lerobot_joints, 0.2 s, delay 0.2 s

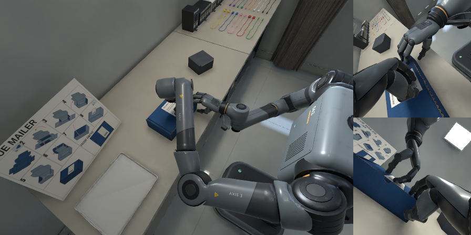R joints 6 30 -48 120 -48 -60 73, 533 -69 859, 68 0 -73, 73 0 68, 42, tips 17 18 123, 26 76 125, 6 77 125, -15 76 121. L joints 60 32 -43 90 79 -90 -32, 575 19 886, 1 24 -97, 2 97 24, 19, tips 17 -28 124, 25 -63 124, 6 -64 124, -14 -66 121. Torso joints 560. Base. Camera 320 418 1565, 31 -45 -84, -85 -52 -4
{"right_j1.pos": 5.9, "right_j2.pos": 30.3, "right_j3.pos": -48.5, "right_j4.pos": 119.8, "right_j5.pos": -48.0, "right_j6.pos": -59.7, "right_j7.pos": 73.3, "right_grip.pos": 44, "right_thumb_x.pos": 16.5, "right_thumb_y.pos": 17.7, "right_thumb_z.pos": 123.5, "right_index_x.pos": 26.2, "right_index_y.pos": 75.8, "right_index_z.pos": 125.3, "right_middle_x.pos": 5.6, "right_middle_y.pos": 77.4, "right_middle_z.pos": 124.8, "right_ring_x.pos": -15.2, "right_ring_y.pos": 76.2, "right_ring_z.pos": 120.9, "left_j1.pos": 60.1, "left_j2.pos": 31.6, "left_j3.pos": -43.3, "left_j4.pos": 90.4, "left_j5.pos": 78.7, "left_j6.pos": -89.6, "left_j7.pos": -31.5, "left_grip.pos": 20, "left_thumb_x.pos": 16.7, "left_thumb_y.pos": -27.9, "left_thumb_z.pos": 123.7, "left_index_x.pos": 25.0, "left_index_y.pos": -63.1, "left_index_z.pos": 124.1, "left_middle_x.pos": 5.6, "left_middle_y.pos": -63.9, "left_middle_z.pos": 124.2, "left_ring_x.pos": -14.3, "left_ring_y.pos": -65.9, "left_ring_z.pos": 121.2, "t1.pos": 559.8, "forward.pos": 0.0, "left.pos": 0.0, "turn_left.pos": 0.0}

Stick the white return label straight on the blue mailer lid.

{"right_j1.pos": 6.3, "right_j2.pos": 30.3, "right_j3.pos": -47.9, "right_j4.pos": 121.3, "right_j5.pos": -45.5, "right_j6.pos": -60.7, "right_j7.pos": 71.1, "right_grip.pos": 59, "right_thumb_x.pos": 16.5, "right_thumb_y.pos": 7.7, "right_thumb_z.pos": 123.5, "right_index_x.pos": 27.2, "right_index_y.pos": 87.8, "right_index_z.pos": 124.6, "right_middle_x.pos": 5.6, "right_middle_y.pos": 83.1, "right_middle_z.pos": 124.9, "right_ring_x.pos": -16.1, "right_ring_y.pos": 87.7, "right_ring_z.pos": 120.7, "left_j1.pos": 60.7, "left_j2.pos": 31.6, "left_j3.pos": -43.3, "left_j4.pos": 89.8, "left_j5.pos": 79.8, "left_j6.pos": -91.1, "left_j7.pos": -31.4, "left_grip.pos": 49, "left_thumb_x.pos": 16.7, "left_thumb_y.pos": -17.9, "left_thumb_z.pos": 123.7, "left_index_x.pos": 27.0, "left_index_y.pos": -86.5, "left_index_z.pos": 125.4, "left_middle_x.pos": 5.6, "left_middle_y.pos": -87.7, "left_middle_z.pos": 126.5, "left_ring_x.pos": -15.3, "left_ring_y.pos": -75.9, "left_ring_z.pos": 121.3, "t1.pos": 558.9, "forward.pos": 0.1, "left.pos": 0.0, "turn_left.pos": 0.0}
